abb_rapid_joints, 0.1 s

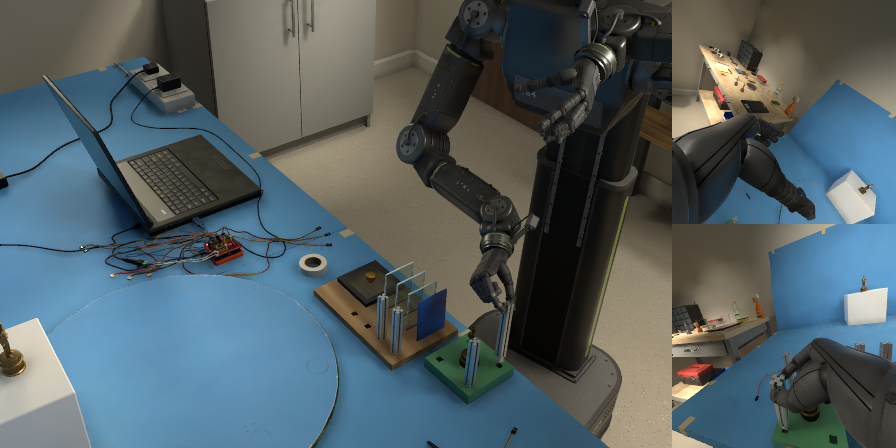R joints 25 14 -70 98 -34 -48 126, 472 126 144, 35 76 -55, 94 -29 21, 3, tips 13 28 104, 13 50 105, 6 38 53, -8 36 47, -18 35 43. L joints -38 128 66 135 55 -72 172, 502 131 572, 71 -61 -36, -61 -78 12, 81, tips 13 10 103, 18 -89 104, 3 -89 105, -11 -90 102, -24 -88 86. Torso joints 783. Base. Camera 1505 604 1142, -61 -53 -59, -65 76 0
T_ROB_R: MoveAbsJ [24.6,14.0,-70.5,98.2,-34.0,-47.6,126.3], vmax, fine, tool0;
T_ROB_R: g_MoveTo 3.2;
T_ROB_R: Set_thumb [12.6,28.0,104.2];
T_ROB_R: Set_index [13.1,49.8,105.3];
T_ROB_R: Set_middle [5.7,37.8,53.1];
T_ROB_R: Set_ring [-8.1,35.6,47.2];
T_ROB_R: Set_little [-18.3,34.9,42.9];
T_ROB_L: MoveAbsJ [-37.6,128.0,66.3,134.6,55.3,-71.8,172.4], vmax, fine, tool0;
T_ROB_L: g_MoveTo 80.6;
T_ROB_L: Set_thumb [12.6,10.3,103.3];
T_ROB_L: Set_index [17.8,-89.0,104.3];
T_ROB_L: Set_middle [3.3,-89.5,105.3];
T_ROB_L: Set_ring [-10.6,-90.1,102.1];
T_ROB_L: Set_little [-23.6,-87.9,85.7];
Set_torso [782.6];
Set_base [0.0,0.0,0.0];

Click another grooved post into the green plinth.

T_ROB_R: MoveAbsJ [24.6,14.0,-70.5,98.1,-34.0,-47.5,126.3], vmax, fine, tool0;
T_ROB_R: g_MoveTo 0.0;
T_ROB_R: Set_thumb [14.4,42.7,99.2];
T_ROB_R: Set_index [16.3,35.0,99.3];
T_ROB_R: Set_ring [-8.2,35.8,47.0];
T_ROB_R: Set_little [-18.0,34.9,42.8];
Set_base [-0.2,-0.1,0.0];
